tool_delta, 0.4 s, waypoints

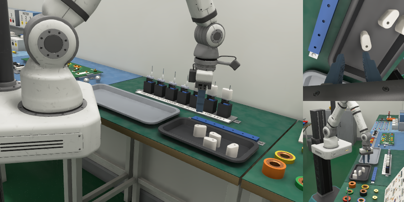R 175 319 881, 0 100 0, -16 0 -99, 31. Base. Camera 1212, 2 33 94, 100 -7 0

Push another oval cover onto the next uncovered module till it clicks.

R500530529499500492500 B500500500
